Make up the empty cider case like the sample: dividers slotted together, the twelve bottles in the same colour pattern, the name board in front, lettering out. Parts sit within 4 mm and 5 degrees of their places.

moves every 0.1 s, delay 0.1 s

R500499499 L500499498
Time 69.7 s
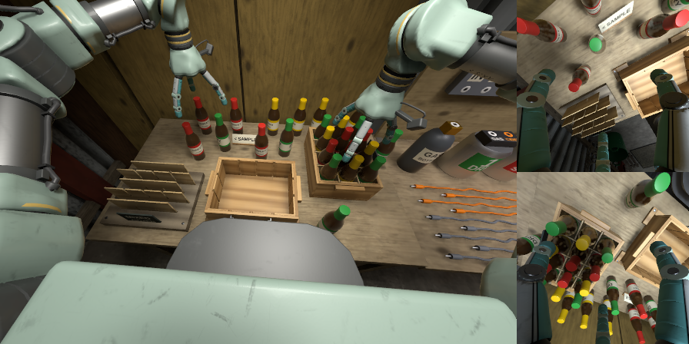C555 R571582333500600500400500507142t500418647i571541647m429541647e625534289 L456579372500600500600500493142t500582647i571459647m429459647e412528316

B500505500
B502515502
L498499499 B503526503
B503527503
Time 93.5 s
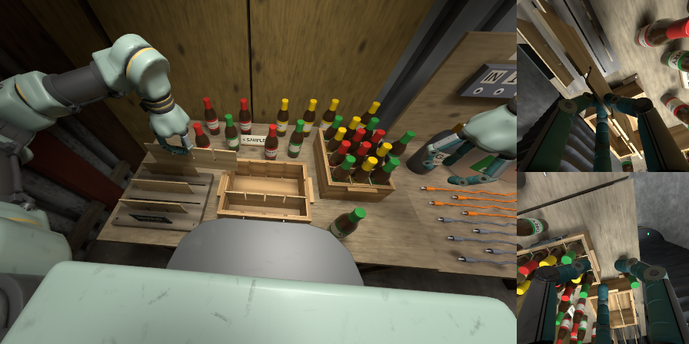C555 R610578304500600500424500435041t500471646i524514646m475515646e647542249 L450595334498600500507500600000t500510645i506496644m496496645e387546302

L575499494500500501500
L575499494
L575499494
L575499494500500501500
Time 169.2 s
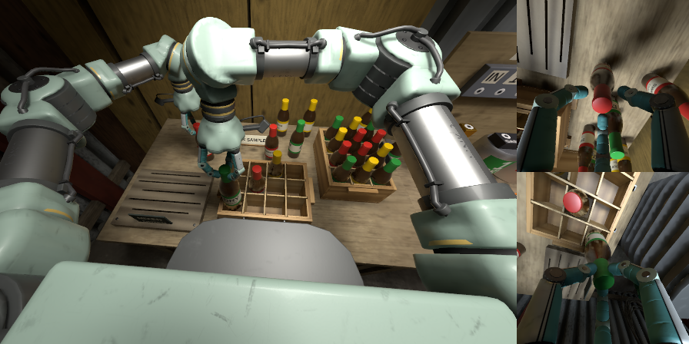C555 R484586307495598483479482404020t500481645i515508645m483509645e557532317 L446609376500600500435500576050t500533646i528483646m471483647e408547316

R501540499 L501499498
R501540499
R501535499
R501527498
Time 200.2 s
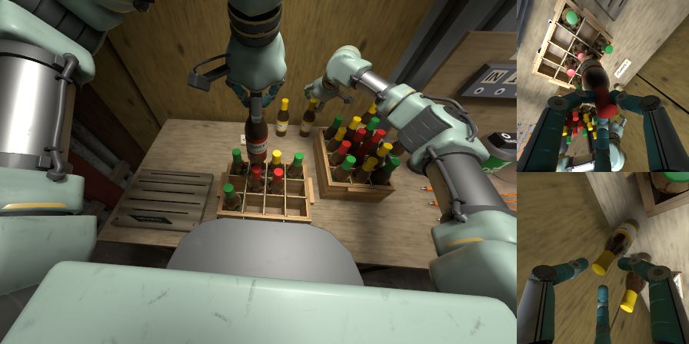C555 R564603409502582557412529462049t500467646i529517646m472517646e593559311 L504552323499594534412483545021t500519646i515490645m485491645e439512319

L532525451e549511505
L525537461
L516547475i471519478m528524475
L508549486
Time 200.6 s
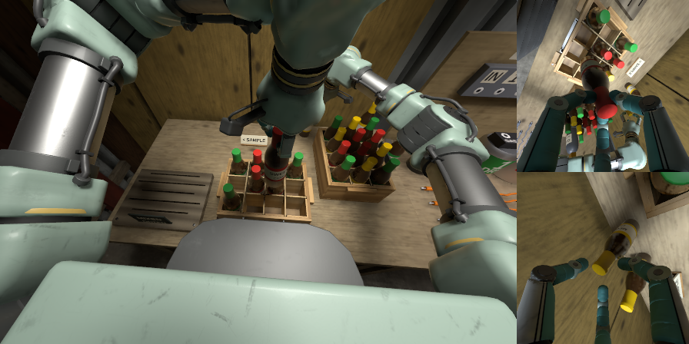C555 R564603409502582557412529462049t500467646i529517646m472517646e592559312 L515559307499594534412483545021t500519646i515490645m485491645e456514320

L502542493
L500533496
L499519497
hold
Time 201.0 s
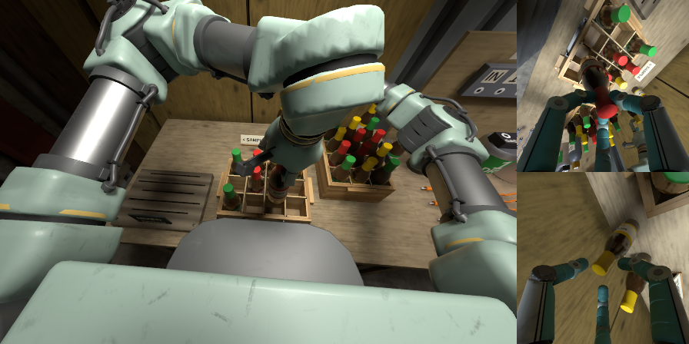C555 R564603409502582557412529462049t500467646i529517646m472517646e592559311 L517574303499594533412483545021t500519646i515490645m484491645e462525323

hold
hold
Li472519479
hold
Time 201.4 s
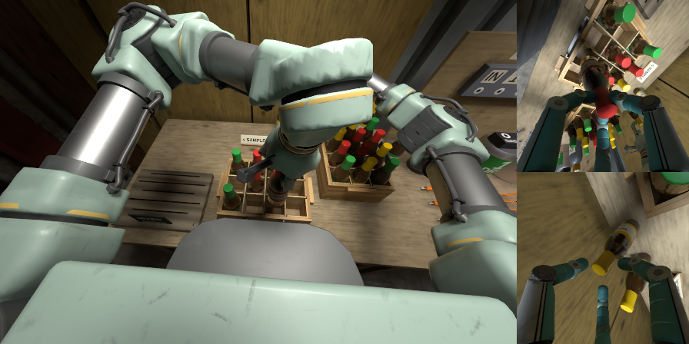C555 R564603409502582557412529462049t500467646i529517646m472517646e593559311 L518576303499594533412483545021t500519646i515490645m485491645e462527324

hold
hold
R497498498 L497497499
R496498498
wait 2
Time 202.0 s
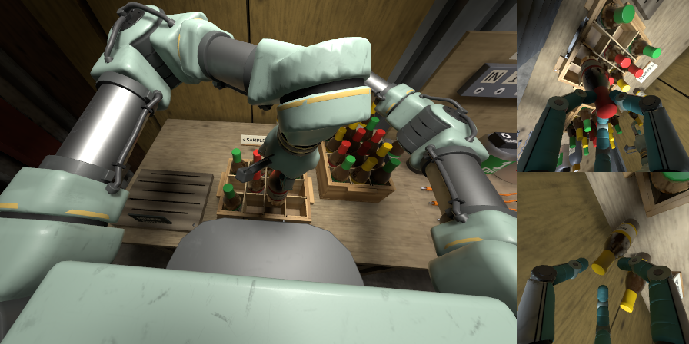C555 R563603409502582557412529462049t500467646i529517646m472517646e592559312 L517576303499594533412483545021t500519646i515490645m485491645e461527324

hold
Lt500470481i473519480m528525475
L499498499
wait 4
L498503498497500500500
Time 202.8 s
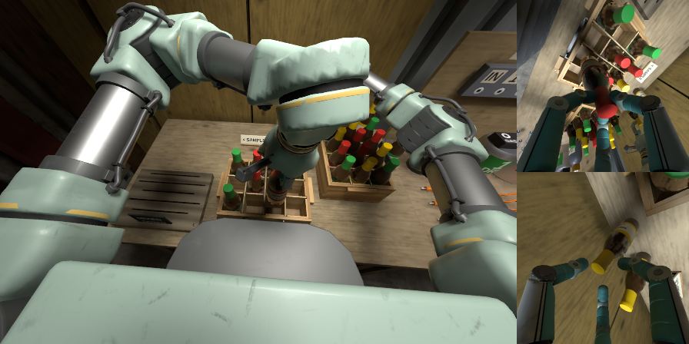C555 R563603409502582557412529462049t500467646i529517646m472517646e592559312 L517576304499594533412483545021t500519646i515490645m484491645e461527324

L497508498494500500500
L497510498494500501500
L498509499
L499507499i474519481
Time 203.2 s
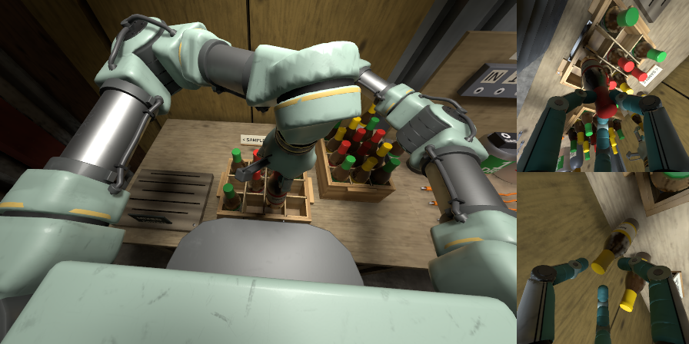C555 R563603409502582557412529462049t500467646i529517646m472517646e592559312 L517579303499596528412485546021t500519646i515490645m484491645e460530324

L499506498
L499508498
L499510498
L499517498
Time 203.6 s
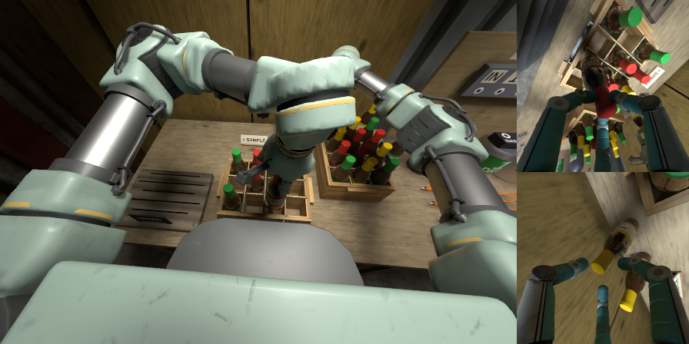C555 R563603409502582557412529462049t500467646i529517646m472517646e592559312 L517582303498596528413485546021t500519646i515490645m484491645e460532325

L499523498i475519481m527525475
L499531498
L499536499
L499539499
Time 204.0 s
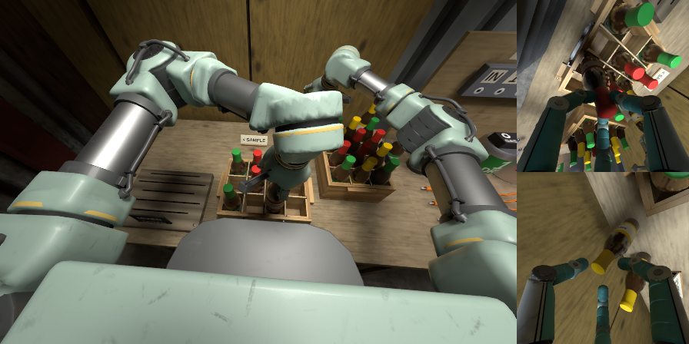C555 R563603409502582557412529462049t500467646i529517646m472517646e592559312 L517591303498596528413485546021t500519646i515490645m484491645e461538326

L499539499
L499534498i476518482
L499527498
L499516498
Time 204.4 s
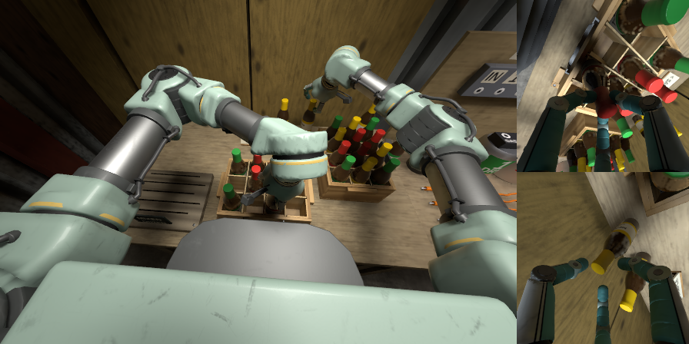C555 R563603409502582557412529462049t500467646i529517646m472517646e592559312 L517603303498596528412485546021t500519646i515490645m484491645e461547326

hold
hold
hold
hold
hold
